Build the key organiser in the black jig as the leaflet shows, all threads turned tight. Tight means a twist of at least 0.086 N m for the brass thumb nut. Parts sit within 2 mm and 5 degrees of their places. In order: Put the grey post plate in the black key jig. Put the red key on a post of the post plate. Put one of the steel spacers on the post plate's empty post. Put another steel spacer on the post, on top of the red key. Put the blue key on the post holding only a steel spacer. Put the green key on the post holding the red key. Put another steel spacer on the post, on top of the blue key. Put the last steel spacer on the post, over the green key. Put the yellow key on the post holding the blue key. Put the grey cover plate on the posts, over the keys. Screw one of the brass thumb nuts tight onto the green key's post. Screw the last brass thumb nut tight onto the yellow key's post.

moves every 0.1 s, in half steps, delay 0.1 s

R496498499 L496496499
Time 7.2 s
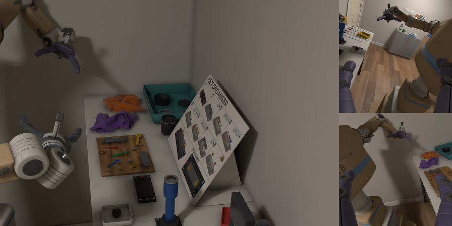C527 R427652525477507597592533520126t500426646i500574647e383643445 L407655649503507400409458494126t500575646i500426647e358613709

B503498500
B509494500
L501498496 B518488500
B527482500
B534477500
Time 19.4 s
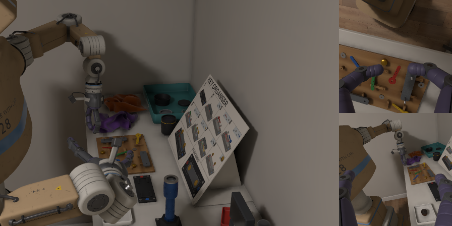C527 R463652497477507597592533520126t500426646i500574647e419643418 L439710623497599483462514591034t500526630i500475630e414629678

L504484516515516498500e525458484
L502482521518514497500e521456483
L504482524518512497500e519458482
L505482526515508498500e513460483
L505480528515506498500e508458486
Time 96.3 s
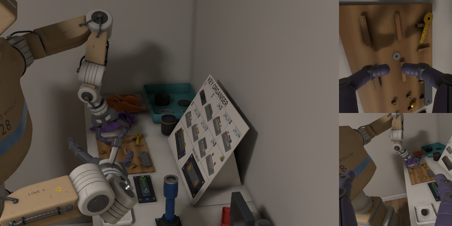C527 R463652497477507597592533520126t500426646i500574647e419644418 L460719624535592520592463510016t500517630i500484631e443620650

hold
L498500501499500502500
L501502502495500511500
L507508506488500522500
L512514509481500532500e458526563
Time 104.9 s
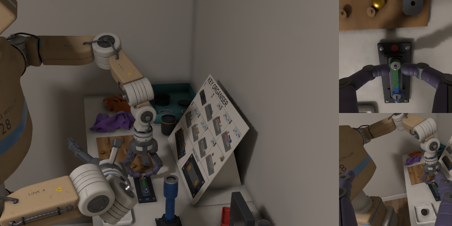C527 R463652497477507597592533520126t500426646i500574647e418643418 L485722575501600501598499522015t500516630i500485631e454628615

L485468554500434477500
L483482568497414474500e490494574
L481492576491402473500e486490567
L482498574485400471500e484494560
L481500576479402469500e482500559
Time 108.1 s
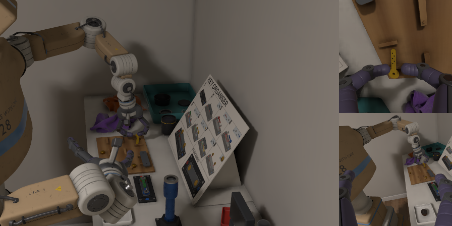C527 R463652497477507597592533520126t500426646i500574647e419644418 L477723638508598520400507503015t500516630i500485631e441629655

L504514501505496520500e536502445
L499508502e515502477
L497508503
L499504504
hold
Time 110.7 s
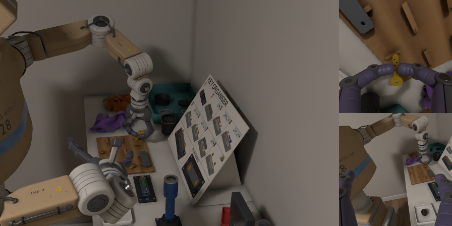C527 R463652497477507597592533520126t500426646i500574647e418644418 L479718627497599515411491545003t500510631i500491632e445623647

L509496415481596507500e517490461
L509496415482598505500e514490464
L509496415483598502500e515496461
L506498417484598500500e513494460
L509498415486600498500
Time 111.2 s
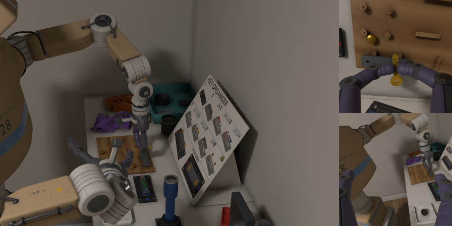C527 R463652497477507597592533520126t500426646i500574647e418644418 L482718603500600500482500598003t500510631i500491632e449620637

L509498415490600497500
L509496413495598496500e518506432
L509498415497596495500
L507498415500598494500
L509498415500598494500
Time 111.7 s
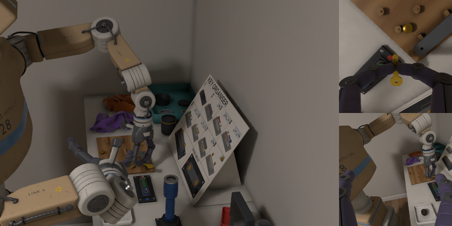C527 R463652497477507597592533520126t500426646i500574647e418644418 L485718579501600495569503572003t500510631i500491632e453620618

L509498424499590496500e501510419
L505504437501574496500e500522432
L504510455501554496500e500526448
L501510475499532498500e500520471
L498510491499514498500
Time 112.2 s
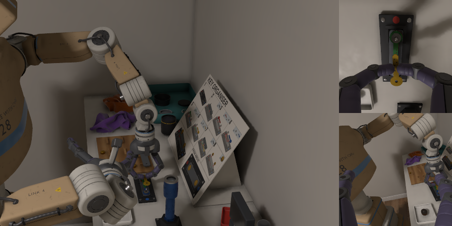C527 R463652497477507597592533520126t500426646i500574647e419644418 L487720563500600496598500520003t500510631i500491632e453623602

hold
hold
L497498503
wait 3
L497498503
L496498505
hold
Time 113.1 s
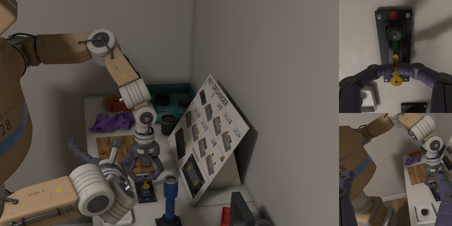C527 R463652497477507597592533520126t500426646i500574647e418644418 L487721563501600495598500518003t500510631i500491632e453624603

hold
hold
L498502501502500501500
L498506501
L498508501
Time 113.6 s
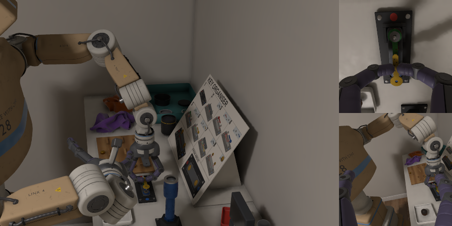C527 R463652497477507597592533520126t500426646i500574647e418644418 L487722563501600496598500518003t500510631i500491632e453625602

L499508502
L497510503
L497510503
L497508503
L498504501
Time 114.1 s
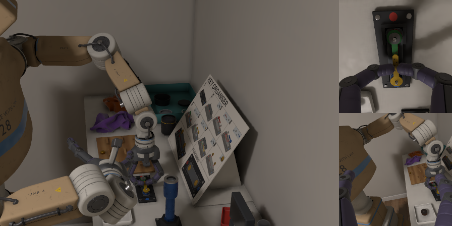C527 R463652497477507597592533520126t500426646i500574647e418644418 L487725563501600496598500518003t500510631i500491632e453627601

L498502501
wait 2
Lt500498499
Lt500499499i500501499
Lt500501500i500499500
Lt500503500i500496500
Lt500506500i500494500
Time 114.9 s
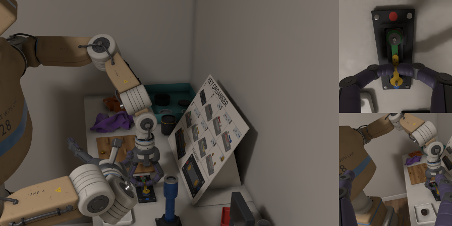C527 R463652497477507597592533520126t500426646i500574647e418644418 L487726563501600496598500518005t500511631i500490631e453628601

Li500493500
Li500496499
hold
hold
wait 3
L497488503t500507500i500493500
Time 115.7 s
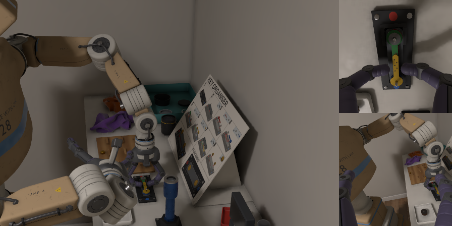C527 R463652497477507597592533520126t500426646i500574647e418644418 L487726563501600496598500518016t500516631i500484630e453628601

L496478507501498498500
L494466523502498486500
L488458542501500473500i500498500
L483466568499500465500
L479482592498498460500
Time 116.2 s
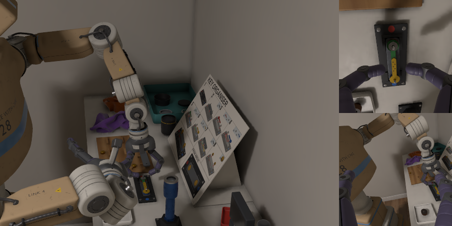C527 R463652497477507597592533520126t500426646i500574647e418644418 L486718572519598497596482519029t500523630i500478631e452619615

L478492610498498460500e484500618
L477496614499500465500e476524624
L478498604500500477500e469530614
L484498587
L489502561501500498500
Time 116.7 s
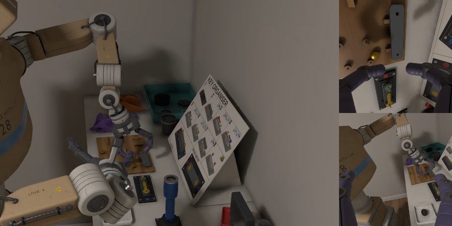C527 R463652497477507597592533520126t500426646i500574647e418644418 L482717600543590496588458521029t500523630i500478631e445622646

L491502539
L495500517e491510518
Le498510506
hold
hold
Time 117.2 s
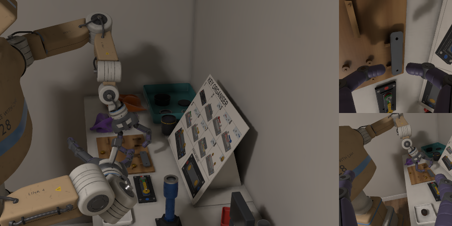C527 R463652497477507597592533520126t500426646i500574647e419644418 L481717605544590496588458521029t500523630i500478631e442624652

hold
hold
hold
L498498499
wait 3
L504502501501500513500
L510508501502500530500
L516514500505500543500
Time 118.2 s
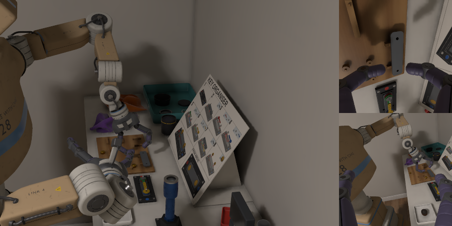C527 R463652497477507597592533520126t500426646i500574647e419644418 L482718605537593497591464521029t500523630i500478631e443623650

L521520499505498549500
L516522500502498544500
L511522499501500534500
L504516501502500517500
L500510500
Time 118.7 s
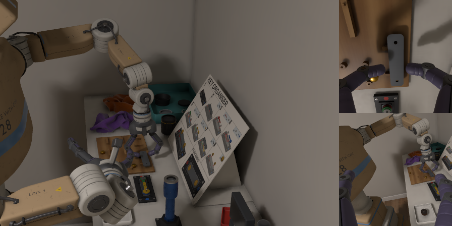C527 R463652497477507597592533520126t500426646i500574647e418644418 L486725604501600500598499520029t500523630i500478631e450627636

L498506501
L498502501500500500500
L498500501
hold
hold
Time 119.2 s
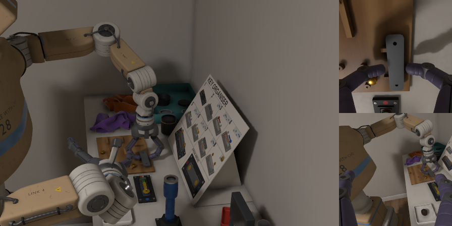C527 R463652497477507597592533520126t500426646i500574647e418644418 L486726604500600500598500520029t500523630i500478631e450628635

hold
Lt500493499i500505500
hold
Lt500495500i500505500
Lt500498500i500505500
Lt500503500i500501499
Lt500500499i500504498
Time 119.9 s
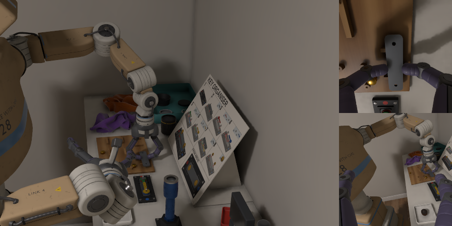C527 R463652497477507597592533520126t500426646i500574647e418644418 L486726604500600500598500520019t500518630i500483631e450628635

Lt500499498
Lt500497499i500506498
Lt500496499
hold
hold
L498488499t500496498i500506497
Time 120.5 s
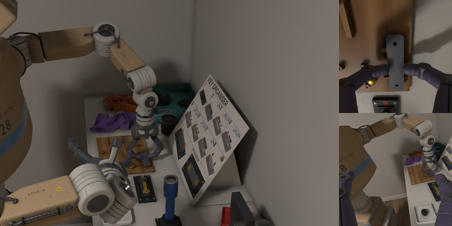C527 R463652497477507597592533520126t500426646i500574647e418644418 L486726604500600500598500520018t500518630i500484630e450628635

L497476495
L498464477
L499458452
L501468421
L502484395500502500500
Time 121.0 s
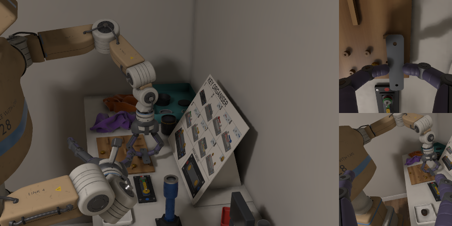C527 R463652497477507597592533520126t500426646i500574647e418644418 L486719597500600500598500520018t500518630i500484630e452624628

L501494384e513502392
L501498382e505508383
L500502402498502499500
L498506433
L499508466
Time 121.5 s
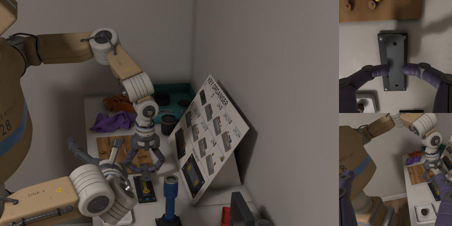C527 R463652496477507597592533520126t500426646i500574647e418644418 L487718568499600500598501519018t500518630i500484630e453626603

L497512487
L498506499501500498500
hold
hold
hold
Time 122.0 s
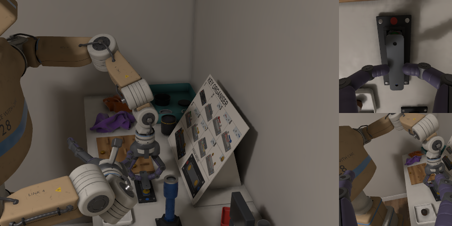C527 R463652497477507597592533520126t500426646i500574647e418644418 L487721564500600500598500519018t500518630i500484630e453627601

hold
hold
L496498505
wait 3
L495502503
L495506503
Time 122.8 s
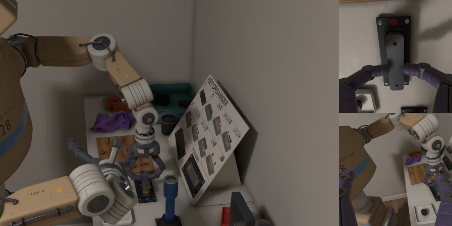C527 R463652497477507597592533520126t500426646i500574647e418644418 L487721565500600500598500519018t500518630i500484630e453628601

L497508503
L498508501
L498508501
L497508503
L497506503
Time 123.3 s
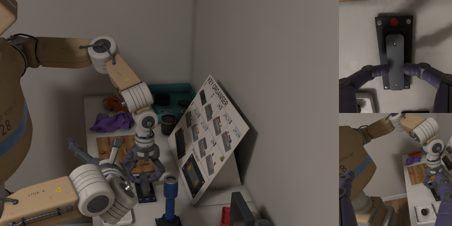C527 R463652497477507597592533520126t500426646i500574647e418644418 L487724565500600500598500519018t500518630i500484630e453630601

L497504503
hold
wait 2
Lt500498499i500503499
Lt500501500i500501500
Lt500502500i500498500
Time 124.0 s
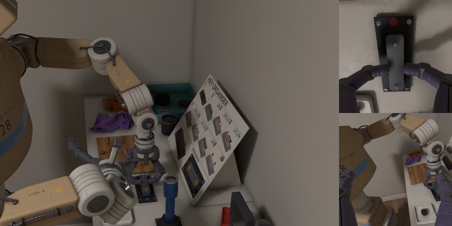C527 R463652497477507597592533520126t500426646i500574647e418644418 L487725565500600500598500519018t500518630i500484630e453630601

Lt500503500i500496500
hold
hold
hold
hold
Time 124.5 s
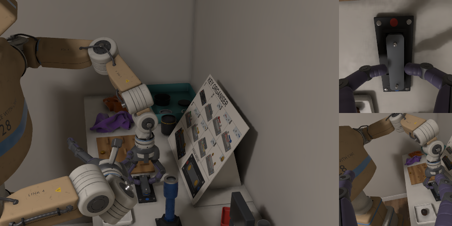C527 R463652497477507597592533520126t500426646i500574647e418644418 L487725565500600500598500519025t500521630i500480631e453630601

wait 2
L497486503
L496476505499496498500
L491466512496478491500
L486460521495458482500
L481472532490434476500
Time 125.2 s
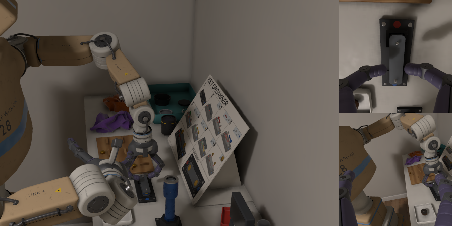C527 R463652497477507597592533520126t500426646i500574647e418644418 L486718567507600499594493535025t500521630i500480631e454626609

L479486540482414474500
L476494543475404477500
Re507496504 L475498545471400478500e491518570
L475500545465400478500e489518563
L475500545460404481500
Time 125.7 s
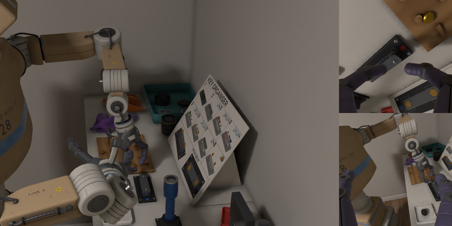C527 R463652497477507597592533520126t500426646i500574647e419644418 L481717578533594494532495595025t500521630i500480631e452630630

L475498545459404489500
L478496544459406499500e486510544
L478498544458406503500e486494538
L478500544457408507500e482494543
L478504542459412507500
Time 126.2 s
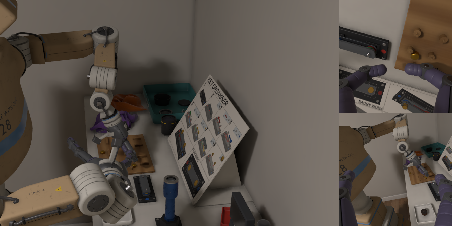C527 R463652497477507597592533520126t500426646i500574647e419644418 L476717590542590492448531579025t500521630i500480631e447631644

L482508536465422507500
L486510527474442505500
L491510518484466504500
L494506509491482502500
hold
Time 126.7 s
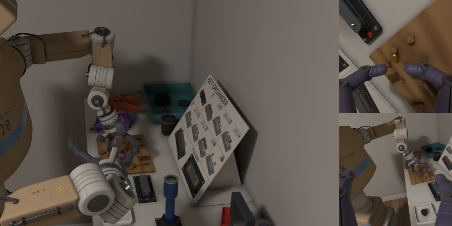C527 R463652497477507597592533520126t500426646i500574647e419644418 L473720596542590492418541539025t500521630i500480631e444635650

hold
hold
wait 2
L499496498
hold
L498498499
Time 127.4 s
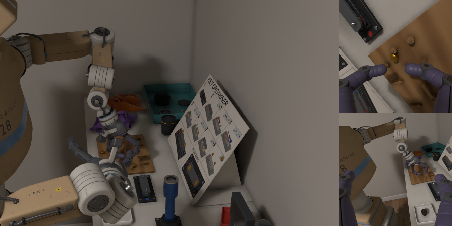C527 R463652497477507597592533520126t500426646i500574647e419644418 L473720596542590492418541539025t500521630i500480631e444635650

L498498501
hold
L500500500502500507500
L506504500505500520500
L513510499506500533500
L518514497509500544500
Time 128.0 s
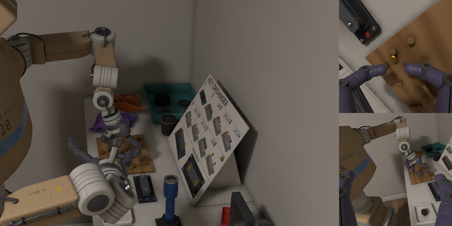C527 R463652497477507597592533520126t500426646i500574647e419644418 L474721596529596495413528540025t500521630i500480631e446634647

L518516497508500546500
L511516497506500537500e527496439
L507518498503500526500e520496450
L502516501501500511500e510498472
L498514501e506502485
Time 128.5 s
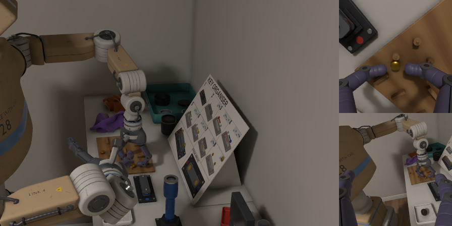C527 R463652497477507597592533520126t500426646i500574647e419644418 L477727595500600500409500541025t500521630i500480631e451634635

L498508501
L497506503
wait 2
L498498501
hold
Lt500493500i500505500
L499500502
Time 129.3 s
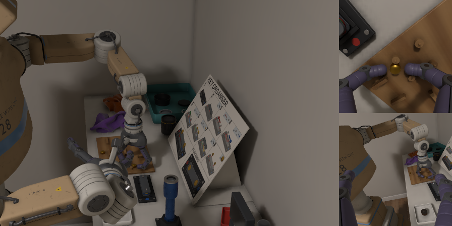C527 R463652497477507597592533520126t500426646i500574647e419644418 L477729595500600500409500541025t500521630i500480630e451634635

Li500505500
L497502503i500505500
Lt500503500i500500501
Lt500501499i500502499
L498500501t500500499i500503498
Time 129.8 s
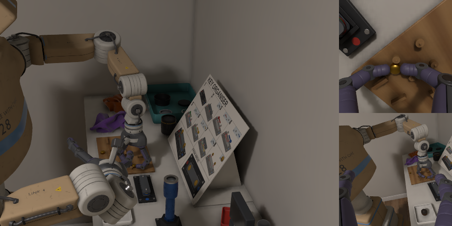C527 R463652497477507597592533520126t500426646i500574647e419644418 L477729595500600500409500541015t500516630i500485630e451634635

Lt500498500i500504499
Lt500498500
L498500501
hold
hold
